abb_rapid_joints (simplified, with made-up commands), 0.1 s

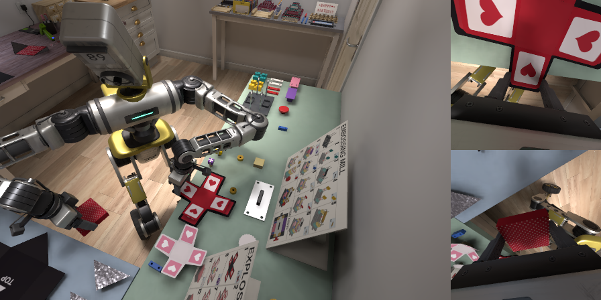R joints 93 82 -82 123 -67 93 -69, 310 -282 104, -12 28 -95, -92 -39 0, 86. L joints 80 28 -84 121 -90 91 -54, 301 42 24, -12 -7 -99, 55 -84 0, 59. Torso joints 296. Base. Camera 820 -109 774, -58 38 -72, 52 85 2
T_ROB_R: MoveAbsJ [93.5,82.2,-82.5,123.4,-66.7,92.9,-69.5], v10, fine, tool0;
T_ROB_R: g_MoveTo 86.2;
T_ROB_L: MoveAbsJ [80.1,27.9,-84.1,121.4,-90.4,91.1,-53.7], v10, fine, tool0;
T_ROB_L: g_MoveTo 59.1;
Set_torso [296.3];
Set_base [0.0,0.0,0.0];

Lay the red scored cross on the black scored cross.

T_ROB_R: g_MoveTo 83.8;
T_ROB_L: MoveAbsJ [79.6,28.7,-83.4,120.6,-89.1,90.4,-55.3], v40, fine, tool0;
T_ROB_L: g_MoveTo 56.1;
Set_base [-0.2,0.0,0.0];
